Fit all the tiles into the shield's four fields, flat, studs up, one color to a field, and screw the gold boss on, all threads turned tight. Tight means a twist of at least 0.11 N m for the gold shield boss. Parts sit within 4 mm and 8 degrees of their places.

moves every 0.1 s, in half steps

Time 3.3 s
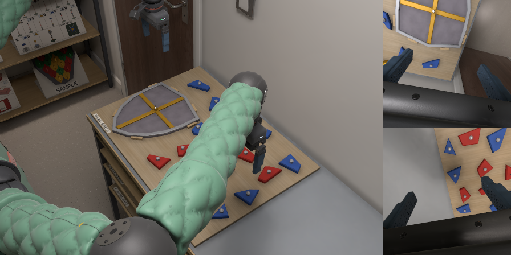C544 R525704434500600500441500581110e474627320 L463703565500600500441500581110e347666613

R496496500 L496498500
B501496500
B503486500
R501498497 L501496497 B505473500
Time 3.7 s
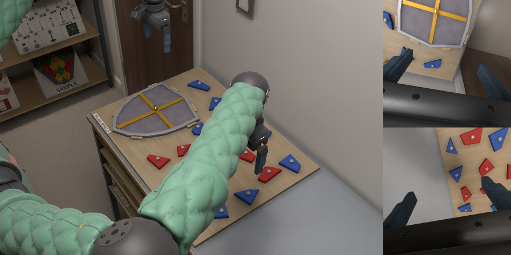C544 R527703432500600500441500581110e476627318 L465703564500600500441500581110e350666611

B507463500
B509456501
B510455500
B509458500
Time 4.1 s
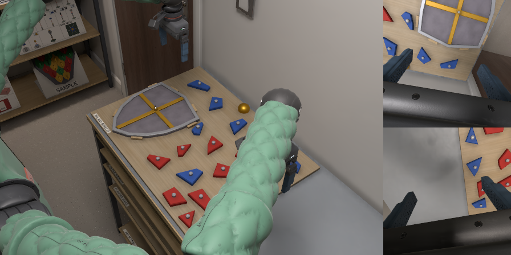C544 R543704418499600500441499581110e489627306 L481703549500600500441499581110e363666599

B507466500
B504478500
hold
hold
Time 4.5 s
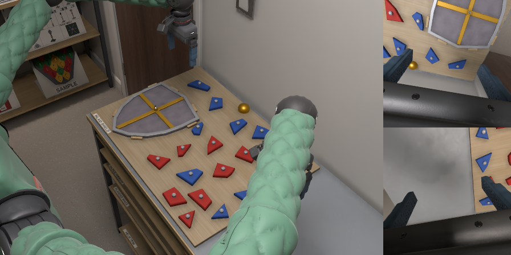C544 R548704414500600500441500581110e496626300 L486703545500600500441500581110e369666593

R495496503
hold
hold
hold
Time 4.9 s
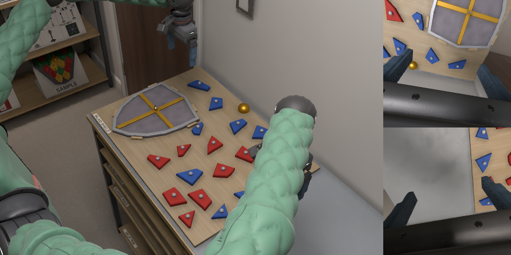C544 R548704413500600500441500581110e496627299 L486703545500600500441500581110e370666592

hold
hold
hold
hold
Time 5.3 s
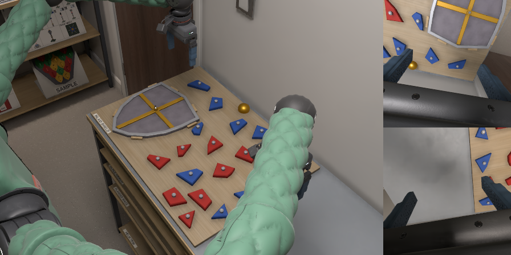C544 R548704414500600500441500581110e496627299 L486703545500600500441500581110e370666592

R505498488 L505510488500496500500
R517498471 L514526475500492500460
R530496449 L524548454500484500460
R540496430 L533566438499478498460
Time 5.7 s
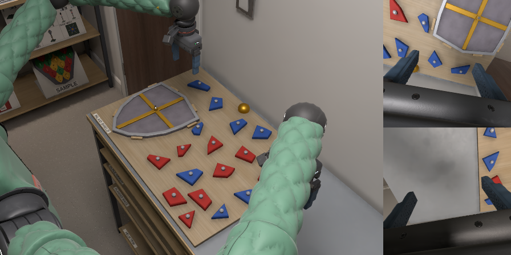C544 R553704406500600500441500581110e496631295 L490711538500600500434500575080e375668591

R548496422 L540576430499474498460e570526482
R548498422499500498500 L540576430500474500460e572524479
R548496422 L539578431500474500473e575526475
R545496425 L539580431499474498500e576528472
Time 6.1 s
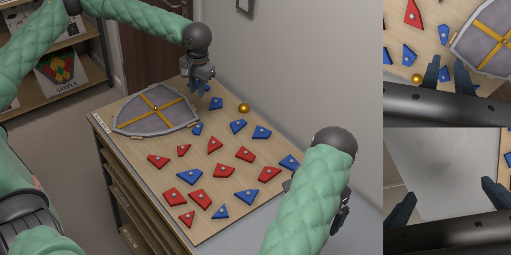C544 R564704389500600501441499580110e493641284 L499729522500600500420500560024e388672587

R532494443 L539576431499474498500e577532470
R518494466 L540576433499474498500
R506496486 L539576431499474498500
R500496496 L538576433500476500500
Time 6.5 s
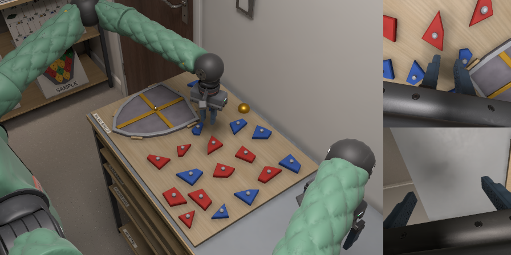C544 R568704382500600500441500581110e492646280 L508746507500600500410500544024e403678581

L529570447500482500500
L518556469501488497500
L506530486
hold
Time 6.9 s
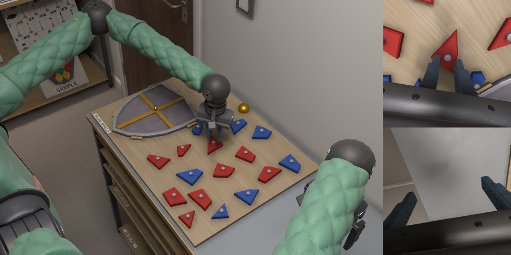C544 R568704382500600500441500581110e492645280 L512756501500600500407500537024e411684577

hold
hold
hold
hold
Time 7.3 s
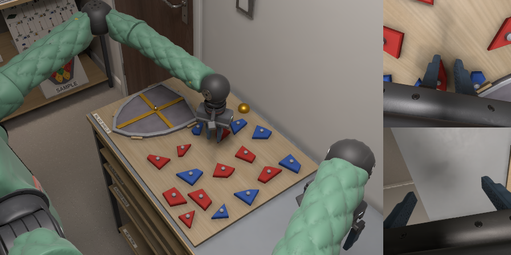C544 R568704382500600500441500581110e492645280 L512756501500600500407500537024e411684577

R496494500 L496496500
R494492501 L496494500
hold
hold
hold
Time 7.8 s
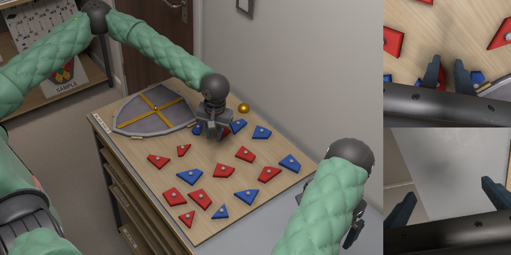C544 R568703382500600500441500581110e492645280 L512756501501600500407500537024e411684577

R497496499 L513490529500490500500
L527484561500480500500e502498499
L533496573500478500500e504502498
L530510568500480500500
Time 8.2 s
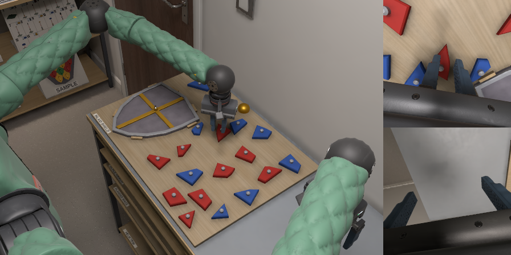C544 R568703382500600500441500581110e492645280 L517755511500600500404500526024e410683578

L518510540500486500500
L506500515
hold
hold
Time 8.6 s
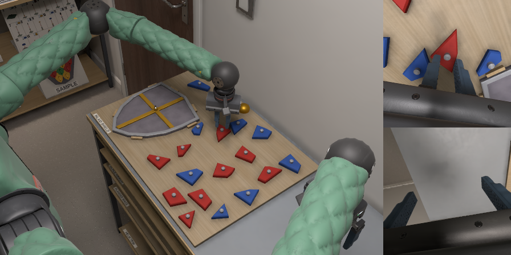C544 R568703382500600500441500581110e492645280 L520756517500600500402500520024e410685578

L497496499
hold
L497504499
L497516499500502500500
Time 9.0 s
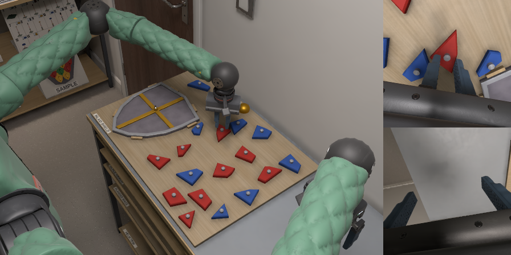C544 R568703382500600500441500581110e492645280 L520757516500600500402500521024e410685578

L497522499
L498518501
L497510499500502500476
L497504499
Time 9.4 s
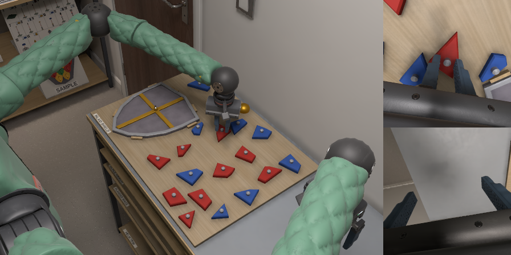C544 R568703382500600500441500581110e492645280 L520761516500600500403500522013e410687578

L497500499499500498500
hold
L496498502
hold
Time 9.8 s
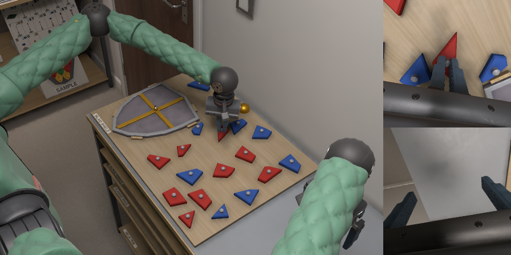C544 R568703382500600500441500581110e492645280 L520761516500600500402500522008e410687578

L498484501
L497458499
L488446499500494500500
L473454500500482500500
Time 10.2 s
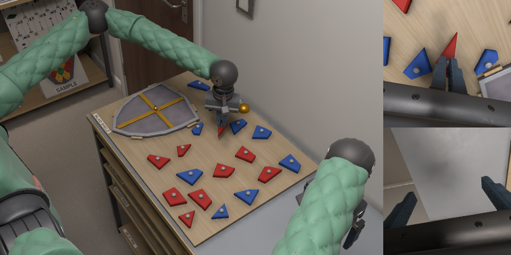C544 R568703382500600500441500581110e492645280 L518754516500600500402500518006e409684578

L445466503500464500500
L415478505500442500500e446482530
R496496500 L395488506500428500500e434482534
L388492506498422501500e428486535
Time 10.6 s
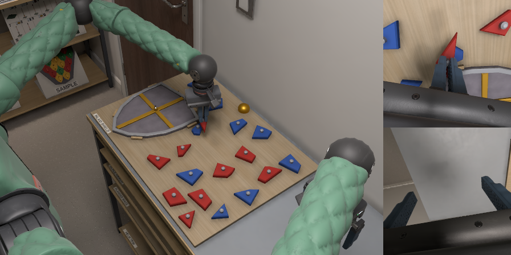C544 R568703382500600500441500581110e492645280 L500750517501600501403501474006e396679585

L387496504498422501500e427494533
L389498503499422503500e426494531
L387498504499422503500e424494528
L390498505498422501500e422492524
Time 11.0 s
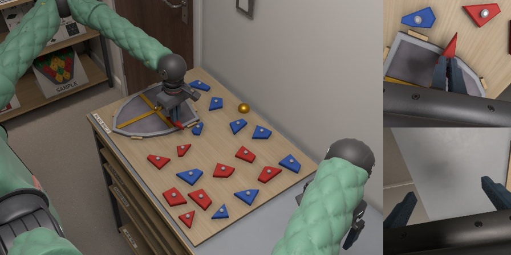C544 R568703382500600500441500581110e492645280 L477750518501600500434500425006e378676592

L390500505500422500500
L390502505501424502500
L403504505499434503500
L434508502498454501500
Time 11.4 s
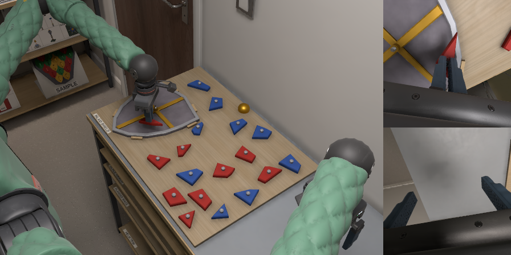C544 R568703382500600500441500581110e492645280 L456751519500600500480500402006e360676597

L461516502500472500500
L485522501
L496520500
Le509504500
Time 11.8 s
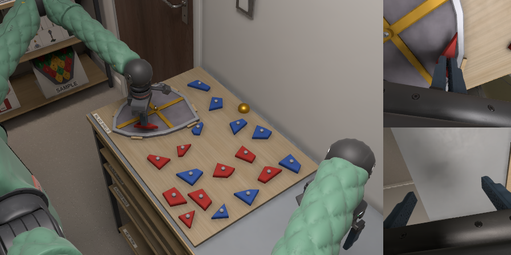C544 R568704382500600500441500581110e492645280 L453755519500600500487500401006e356678598

hold
hold
hold
hold
L498500501500498500500
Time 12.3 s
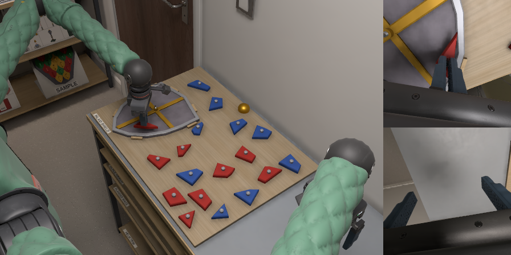C544 R568703382500600500441500581110e492645280 L452755519500600500487500401006e356678598

L498504501500496500500
L497510499
L497514499
L497514499
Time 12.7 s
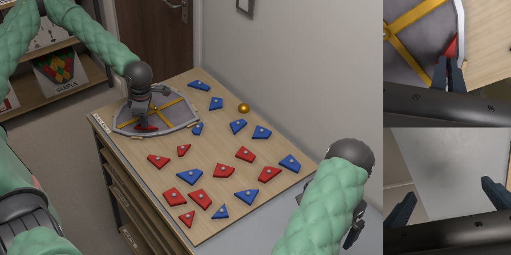C544 R568703382500600500441500581110e492645280 L453757519500600500489500401006e357679598

L498512501500500500514
L498506501
hold
hold
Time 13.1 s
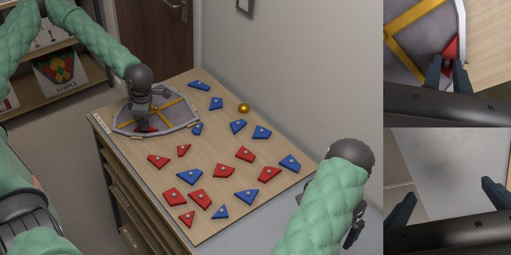C544 R568703382500600500441500581110e492645280 L453759519500600500489500401020e357680598

hold
hold
L497480499
L498464496
L503466485e519480493
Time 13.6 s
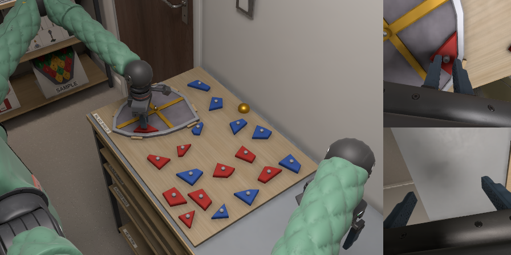C544 R568703382500600500441500581110e492645280 L453755519500600500489500401020e357679598

L513478464500500500505e544482489
L528486432e580486481
L538492404e612488469
L545496390e628486459
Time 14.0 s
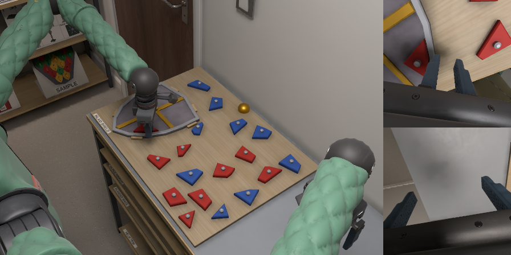C544 R568703382500600500441500581110e492645280 L460753502500600500489500401025e372674594

L545496390e627492453
L543496390e622494449
L542498393e618496442
L542498393e614498437
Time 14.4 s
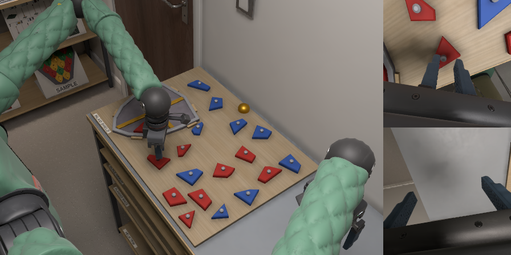C544 R568703382500600500441500581110e492645280 L470753479500600501489501401025e398671582

L545498390e615502430
L543498390e608504426
L544496392e603504420
L543498390e598506416
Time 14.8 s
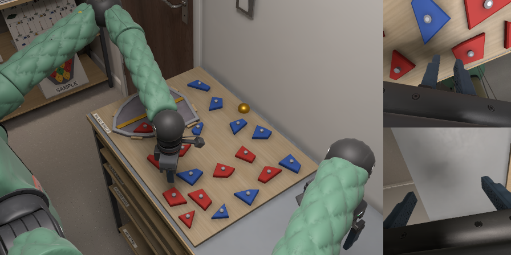C544 R568703382500600500441500581110e492645280 L480753455499600501489501401025e421670566

L543498390499502498500e594510411
L543500390e589510410
L541504396e581514409
L530512422e559518431
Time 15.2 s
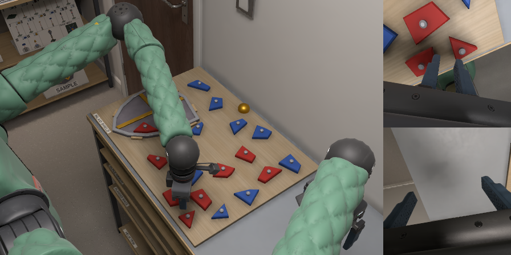C544 R568703382500600500441500581110e492645280 L489754432500600501488501401025e439671547

L518516452
L508510480
hold
hold
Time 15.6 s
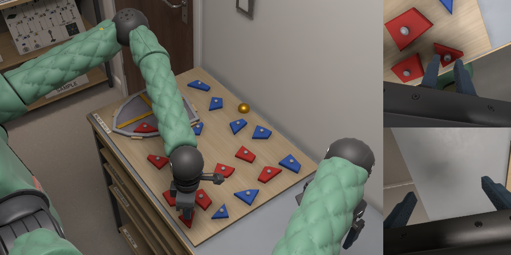C544 R568703382500600500441500581110e492645280 L491756428500600500488500401025e444672541

hold
L497510499
L497522499500498500500
L496522500
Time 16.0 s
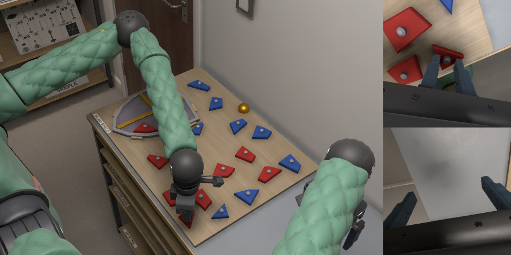C544 R568703382500600500441500581110e492645280 L491760427500600500489500401025e445674541

L496514500500500500475
hold
L498500501
hold
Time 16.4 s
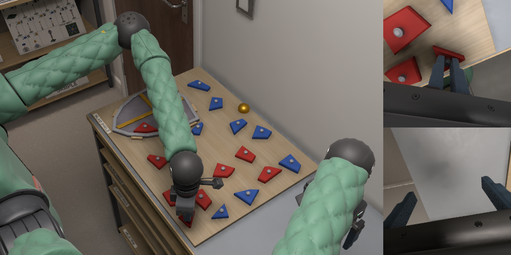C544 R568703382500600500441500581110e492645280 L491761427500600500489500401010e445675541

hold
hold
hold
hold
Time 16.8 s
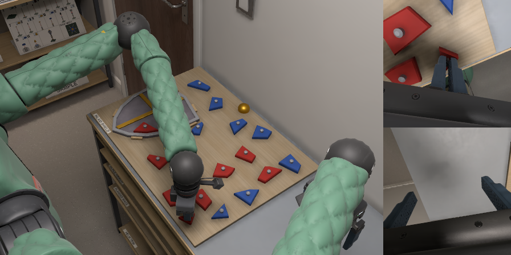C544 R568703382500600500441500581110e492645280 L491761428500600500489500401006e445675541

L498492501
L497472499
L495450503
L490448516500498500500
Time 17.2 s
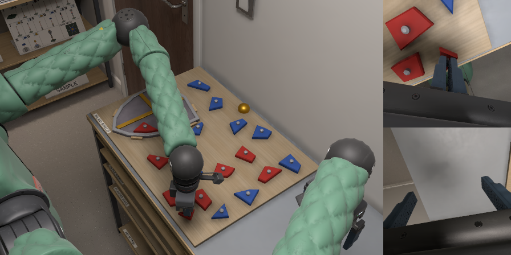C544 R568703382500600500441500581110e492645280 L490754428500600500489500401006e444672541

L482460536
L473474570498496501500
L462482598498494501500
L456490612500494500500e421498588
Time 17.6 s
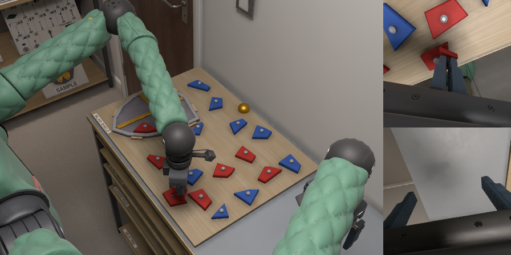C544 R568703382500600500441500581110e492645280 L484750445500600499492499400006e433670554

L455496610502494499500e421498579
L458498607500494500500e418504573
L457498610501494502500
L455498610501494502500
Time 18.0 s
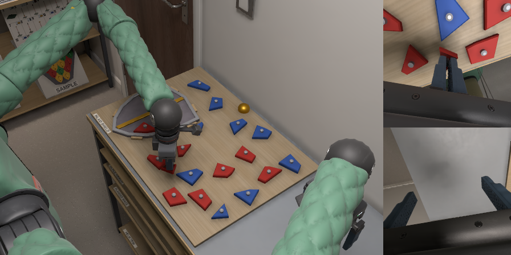C544 R568703382500600500441500581110e492645280 L476750468500600500497500400006e413669572

L455498610500494500500
L457498610500494500500
L457498610502494499500e401510553
L458498607503494501500e401510548
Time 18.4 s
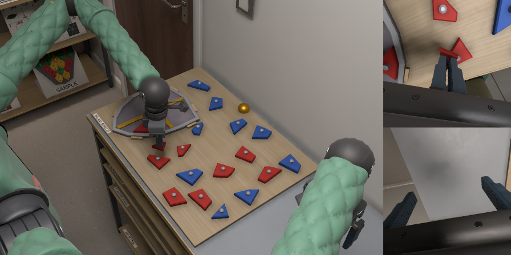C544 R568703382500600500441500581110e492645280 L467750492501600500501500400006e390671586

L458496607501494502500e398512543
L458498611500494500500e392516540
L457498610500494500500e396518533
L455500610500494500500e396518526
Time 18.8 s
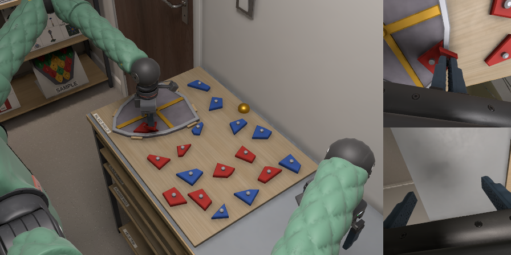C544 R568703382500600500441500581110e492645280 L458750516500600499506499400006e365674596

L459502604
L469506579503496501500
L480510548
L489518523
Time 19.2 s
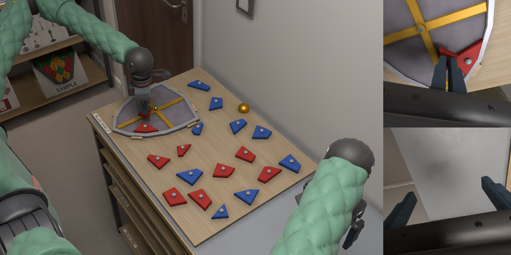C544 R568703382500600500441500581110e492646280 L452752531500600500508500400006e348678599

L496522506500500500500
L498516501
hold
hold
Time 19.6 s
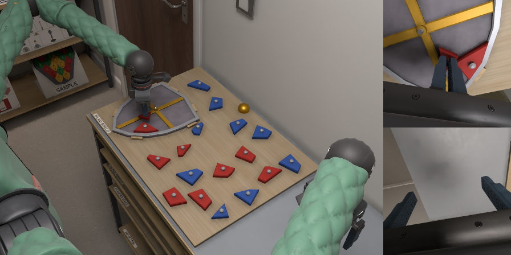C544 R568703382500600500441500581110e492646280 L452755531500600500508500400006e348680599

L497496499
hold
hold
L498500501
L496504500
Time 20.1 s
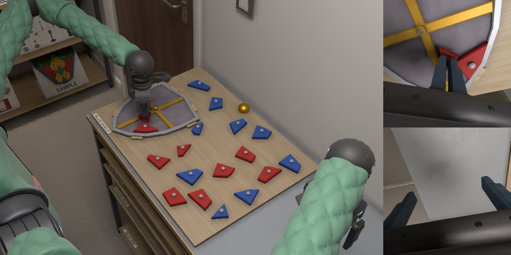C544 R568703382500600500441500581110e492646280 L452755531500600500508500400006e348680599

L496510500
L496514500
L498514501
L498512501500500500514
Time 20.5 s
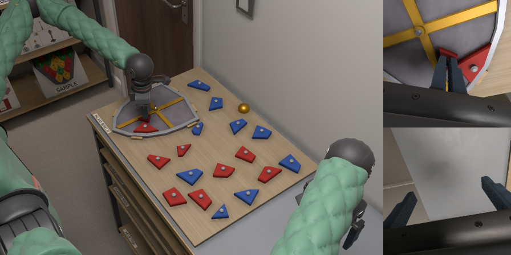C544 R568703382500600500441500581110e492646280 L452759531500600500508500400006e348681600

L497506499
L497500499
hold
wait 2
L498480501e504492500
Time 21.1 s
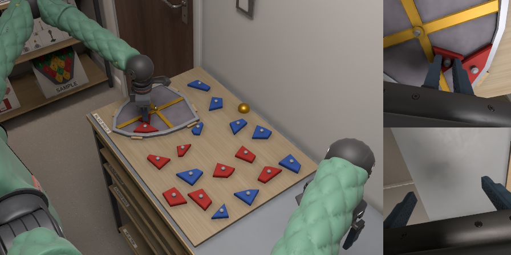C544 R568703382500600500441500581110e492646280 L452759531500600500508500400020e348682600

L499464498e505482497
L512466487499506498500e522484495
L528480472500512500505e550490492
L556486451500520500500e589490486
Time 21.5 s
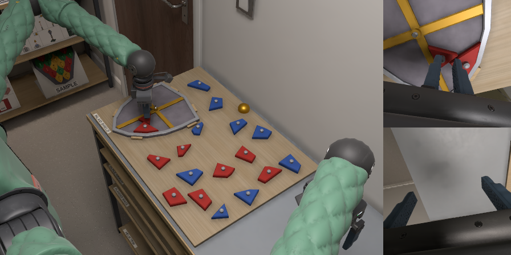C544 R568703382500600500441500581110e492645280 L456754528500600500504500400020e353678599

L577492431500528500500e621490474
L590494420500534500500e634494467
L590498416500534500500e633500461
L587496420499532498500e624500457
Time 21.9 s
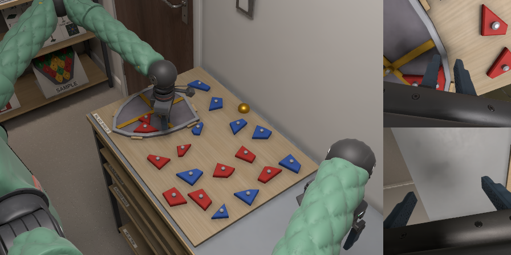C544 R568704382500600500441500581110e492645280 L474753512499600500481500402025e379676592

L587496420499532498500e621504451
L587496420499534498500e618510446
L589498419499534498500e616512441
L588498421499532498500e610510435
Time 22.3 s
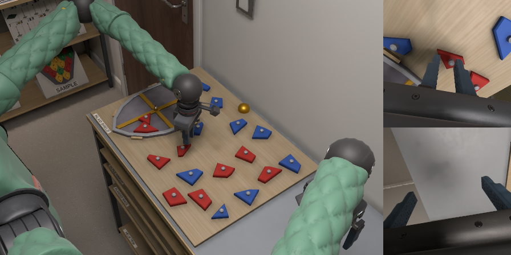C544 R568703382500600500441500581110e492645280 L493753495499600500457500410025e403676581

L591498420499534498500
L590500420501534497500
L582504424501532497500
L562512441499524498500
